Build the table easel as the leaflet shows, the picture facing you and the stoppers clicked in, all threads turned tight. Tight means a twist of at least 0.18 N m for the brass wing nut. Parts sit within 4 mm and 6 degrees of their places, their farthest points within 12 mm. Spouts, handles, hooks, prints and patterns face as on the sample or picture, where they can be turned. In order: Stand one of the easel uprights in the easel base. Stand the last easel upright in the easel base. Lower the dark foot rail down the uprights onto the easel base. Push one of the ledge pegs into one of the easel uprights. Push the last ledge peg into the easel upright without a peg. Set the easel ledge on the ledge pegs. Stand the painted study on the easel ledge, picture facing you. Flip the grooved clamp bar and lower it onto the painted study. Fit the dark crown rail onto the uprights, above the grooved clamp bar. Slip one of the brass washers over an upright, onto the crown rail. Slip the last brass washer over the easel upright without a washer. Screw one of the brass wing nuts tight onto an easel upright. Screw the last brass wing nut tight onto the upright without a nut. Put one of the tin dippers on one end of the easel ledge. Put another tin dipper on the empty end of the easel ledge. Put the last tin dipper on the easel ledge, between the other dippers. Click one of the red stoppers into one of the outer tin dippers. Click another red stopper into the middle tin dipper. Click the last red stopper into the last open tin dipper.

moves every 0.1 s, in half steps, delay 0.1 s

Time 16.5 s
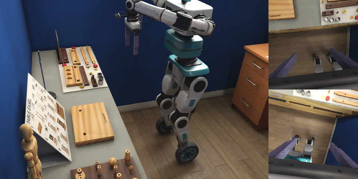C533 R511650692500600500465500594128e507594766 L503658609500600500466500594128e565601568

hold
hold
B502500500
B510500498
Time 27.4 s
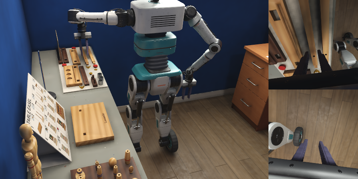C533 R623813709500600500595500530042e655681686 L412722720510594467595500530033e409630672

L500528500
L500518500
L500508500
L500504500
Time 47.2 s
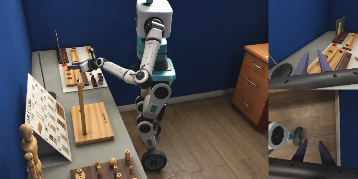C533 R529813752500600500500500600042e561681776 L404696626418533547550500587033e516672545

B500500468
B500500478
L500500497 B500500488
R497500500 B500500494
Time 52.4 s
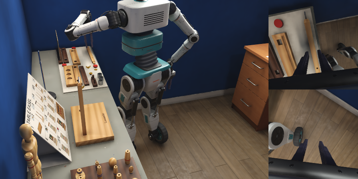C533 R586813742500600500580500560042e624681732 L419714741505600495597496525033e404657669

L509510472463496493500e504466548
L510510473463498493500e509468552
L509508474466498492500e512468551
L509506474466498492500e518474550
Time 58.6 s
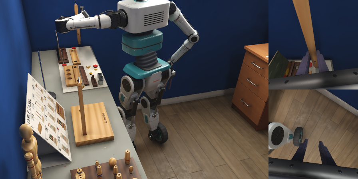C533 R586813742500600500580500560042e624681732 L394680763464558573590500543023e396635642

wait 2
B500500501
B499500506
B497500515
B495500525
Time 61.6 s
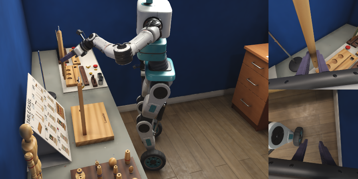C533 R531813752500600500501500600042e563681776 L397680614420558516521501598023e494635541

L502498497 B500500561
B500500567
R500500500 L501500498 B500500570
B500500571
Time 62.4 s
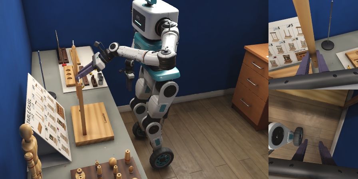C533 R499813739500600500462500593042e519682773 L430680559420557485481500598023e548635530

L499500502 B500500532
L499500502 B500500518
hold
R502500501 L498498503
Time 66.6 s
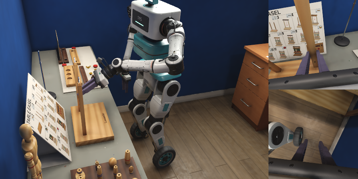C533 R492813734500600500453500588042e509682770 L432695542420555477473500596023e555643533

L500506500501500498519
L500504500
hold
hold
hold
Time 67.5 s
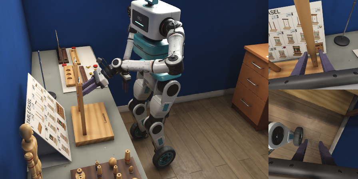C533 R492813734500600500453500588042e509681770 L431695542420556478473500596042e555643533

L527486507
L536484512500502497500
L541486518500504493500
L542490524502506487477
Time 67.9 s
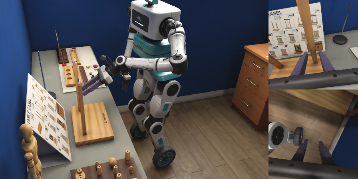C533 R492813734500600500453500588042e509681770 L438692545421557478474500597042e560641532

L535496526504508481500
L530502527506510475500e495468496
L527506527505512474500
L522506524504510478500
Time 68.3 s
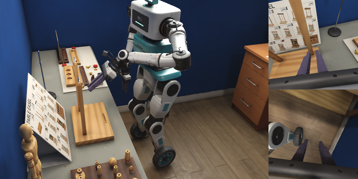C533 R492813734500600500453500588042e509681770 L445691550428567484479500598019e562636531

L514504518505506484500
L507502510503504490500
L504502505
hold
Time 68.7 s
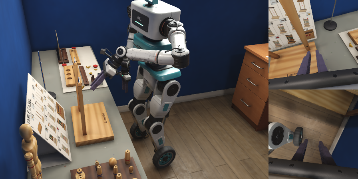C533 R492813734500600500453500588042e509681770 L449692554437577490485500599019e560633531

hold
B500500499
B500500492
B500500480
B500500466
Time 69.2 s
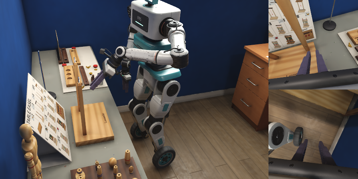C533 R493813735500600500454500589042e510681770 L447692556436577491487500599019e559633531

L499500502 B500500453
R502500501 B500500443
L499498502 B500500435
L499498502 B500500430
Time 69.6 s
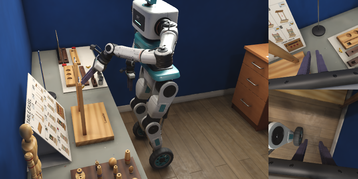C533 R504813742500600500469500595042e524681775 L431692572436577501502500600019e540633530

L499500502 B500500428
B500500429
B500500433
B500500440
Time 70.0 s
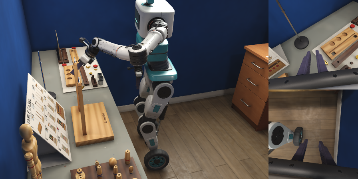C533 R520813749500600500488500599042e548681777 L415692597437577514521500598019e510633535

B500500450
B500500462
L501500498 B500500475
B500500488
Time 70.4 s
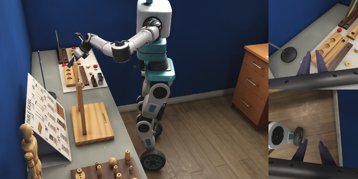C533 R533813753500600500504500600042e566681776 L405692619440577523537500593019e490633543

R497500500 L501500496 B501500494
B502500488
R500500500 B504500477
L499500504 B506500466
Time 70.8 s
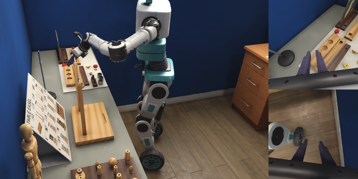C533 R536813753500600500508500600042e569681775 L403692625441577526541500591019e485633545

R502500501 B508500456
B509499448
B511499440
B512499434
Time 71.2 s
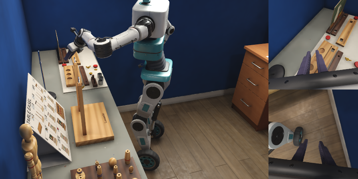C533 R545813755500600500522500597042e580681772 L395692647446577534554500584019e467633554

L499500502 B513500429
R501500498 B513499426
B513499423
B513499423
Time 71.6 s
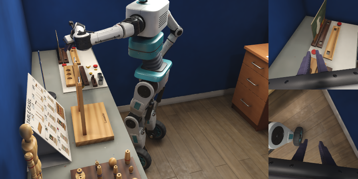C533 R559813754500600500543500590042e596681763 L388692683455577546571500570019e438633576

L502500501500502500500 B514499424
L500500500 B513499426
B512499430
B511499435
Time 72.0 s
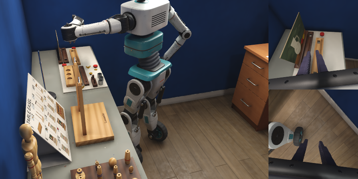C533 R573813750500600500563500577042e611681750 L390692721467577555586500551019e414633605

B511500442
B509500450
R499500502 L500500497 B507500458
B506500468
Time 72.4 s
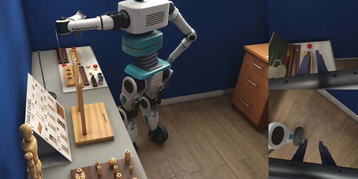C533 R582813745500600500576500565042e621681737 L397692747477577560593500536019e400633631

B504500478
L498500499500498500500 B502500488
L498500496
hold
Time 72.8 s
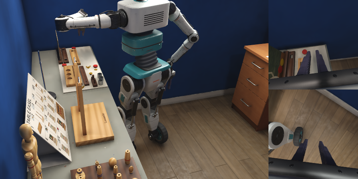C533 R585813743500600500579500561042e624681732 L401692756480577561595500531019e396633642

R499500502
hold
hold
hold
L496504492
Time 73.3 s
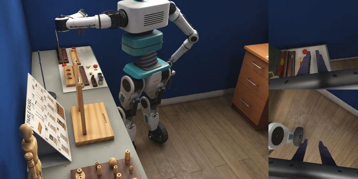C533 R585813743500600500579500561042e624681732 L401692755480577561595500531019e396633641

L490512480
L481522461
L476530445
L468538432
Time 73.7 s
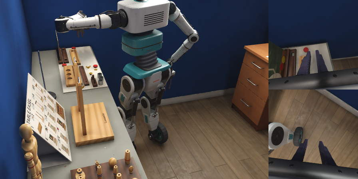C533 R585813743500600500579500561042e624681732 L398695751480577561595500531019e397633636

L463544423
L461546419
L462546417
L462546420
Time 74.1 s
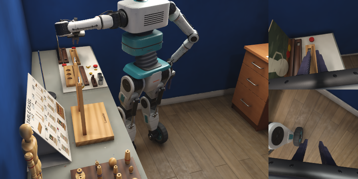C533 R585813743500600500579500561042e624681732 L391704734480577561595500531019e402633620

L463546423500502500500
L466542428
L469534437
L479524457
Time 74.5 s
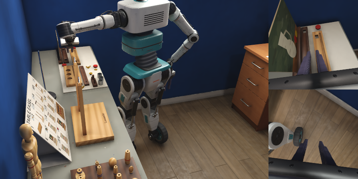C533 R585813743500600500579500561042e624681732 L383714717481576561595500530019e408630608

L487514473
L494506488
hold
hold
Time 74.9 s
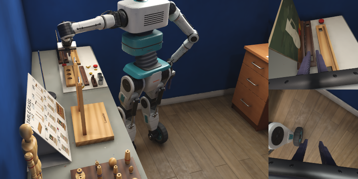C533 R585813743500600500579500561042e624681732 L379717710481577561595500530019e410629605

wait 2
L502500501
hold
L502500501
hold
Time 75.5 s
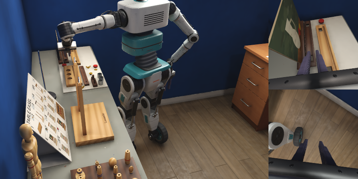C533 R585813743500600500579500561042e624681732 L380718710481577561595500530019e410629605

hold
L500508500
L498516499
L498524499
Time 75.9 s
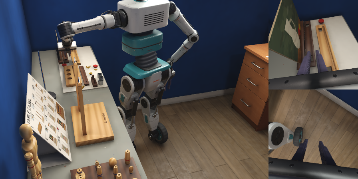C533 R585813743500600500579500561042e624681732 L380718710481577561595500530019e409629606

L500528500
L500524500
L498520499
L500514500
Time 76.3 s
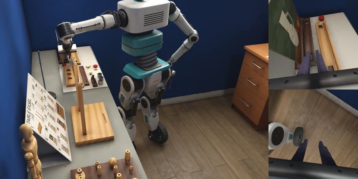C533 R585813743500600500579500561042e624681732 L380724710481577561595500530019e408631608

L500510500
hold
hold
hold
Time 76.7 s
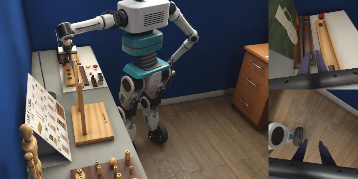C533 R585813743500600500579500561042e624681732 L380726710481577561595500530019e408632609

L500500500500500500481
hold
hold
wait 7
L498500499
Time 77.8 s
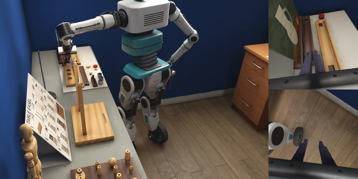C533 R585813743500600500579500561042e624681732 L380726710481577561595500530010e408632609

hold
hold
hold
L503500500
L507500498
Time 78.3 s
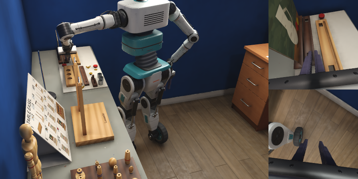C533 R585813743500600500579500561042e624681732 L379726710481577561595500530010e408632609

L512500497
L516500495
L520500493
L523500492
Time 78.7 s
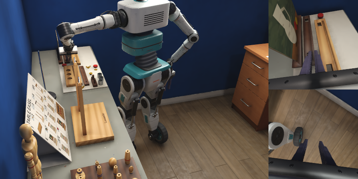C533 R585813743500600500579500561042e624681732 L382726709480577561595500530010e408631608

L525500493
L525500493
L525500493
L525500493
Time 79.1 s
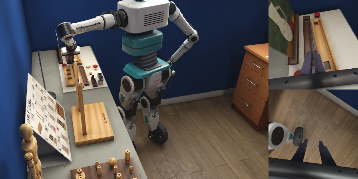C533 R585813743500600500579500561042e624681732 L387726708480577561595500530010e409630606

L528500493
L526500492
L525500493
L525500493
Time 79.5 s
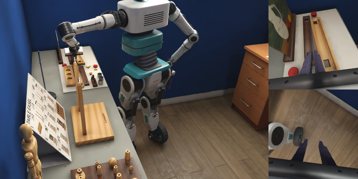C533 R585813743500600500579500561042e624681732 L392726706480577561595500530010e410629604

L522500494
L521500495
L515500496
L510500497
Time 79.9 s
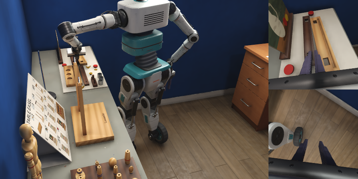C533 R585813743500600500579500561042e624681732 L397726705480577561595500530010e411629603

hold
hold
hold
L496500499
L492500497
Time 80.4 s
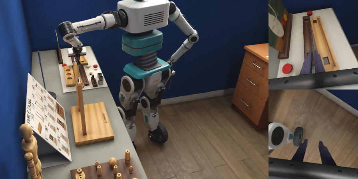C533 R585813743500600500579500561042e624681732 L398726704481577561595500530010e411629603

L486500495
L482500494
L484500495
L488500496500500500510
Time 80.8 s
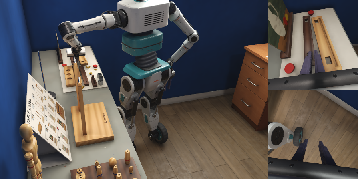C533 R585813743500600500579500561042e624681732 L396726703481577561595500530010e412628603

hold
L497500500
hold
hold
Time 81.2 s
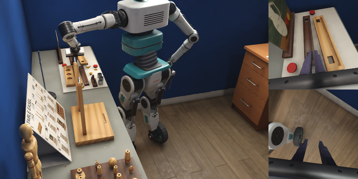C533 R585813743500600500579500561042e624681732 L394726703481577561595500530018e412628602

hold
hold
L502496501
L502492501
L500484500
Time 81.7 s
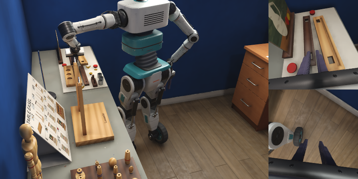C533 R585813743500600500579500561042e624681732 L394726703481577561595500530020e412628602

L499476502
L494472508494498498500
L490474517488498496530
L487484528482500494500
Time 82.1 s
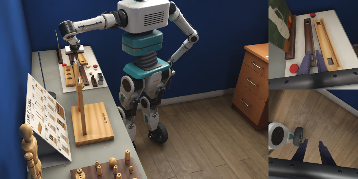C533 R585813743500600500579500561042e624681732 L394721704481578560595500531020e413627601

L483494537474500491500
L480500545470500490500
L480502547467500491500e453530587
L480502547467500491500e456522600
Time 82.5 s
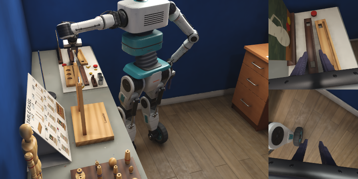C533 R585813743500600500579500561042e624681732 L390719711486588545595500530050e406632611

L478500546467500491500
L478502543467500491500
L478500543467498491500
L480500540470498490500
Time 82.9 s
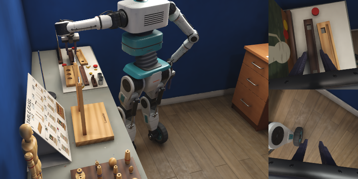C533 R585813743500600500579500561042e624682732 L385719722494598521595500530050e397637635

L484498535475500494500
L488500523482500497500
L492500514491500498500
L495500506496500499500
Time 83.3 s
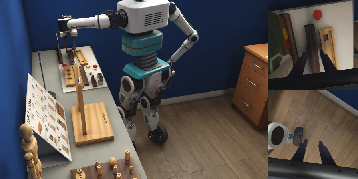C533 R585813743500600500579500561042e624681732 L382719729500600502595499531050e396638656

hold
hold
hold
L500506500
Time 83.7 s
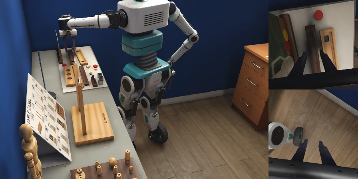C533 R585813743500600500579500561042e624682732 L381719730501600500595500530050e397638658

L500512500
L501522498
L501530498
L501534498
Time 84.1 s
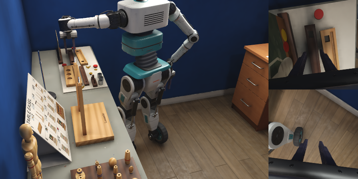C533 R585813743500600500579500561042e624682732 L382722730500600500595500531050e397639658

L501532498
L501524498
L500514500502500501500
hold
